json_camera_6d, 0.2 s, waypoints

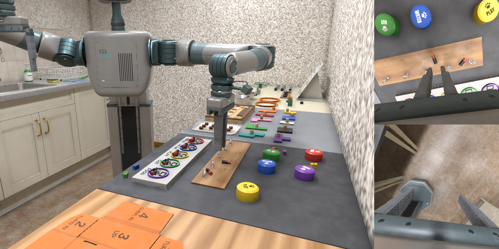R -600 -196 958, 0 96 27, -100 0 0, 128. L 109 69 918, 0 96 28, -46 25 -85, 24. Base. Camera 387, 0 -96 -27
{"right": {"position": [-0.600, -0.196, 0.958], "rotation": [-0.001, 0.275, -0.962, -1.000, 0.004, 0.002], "gripper": 0.128}, "left": {"position": [0.109, 0.069, 0.918], "rotation": [0.890, 0.129, -0.437, -0.456, 0.251, -0.854], "gripper": 0.024}, "base": [0.000, 0.000, 0.000]}

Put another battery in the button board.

{"right": {"position": [-0.600, -0.196, 0.958], "rotation": [-0.001, 0.274, -0.962, -1.000, 0.004, 0.002], "gripper": 0.128}, "left": {"position": [0.128, 0.079, 0.915], "rotation": [0.960, 0.073, -0.272, -0.282, 0.270, -0.921], "gripper": 0.024}, "base": [0.000, 0.000, 0.000]}
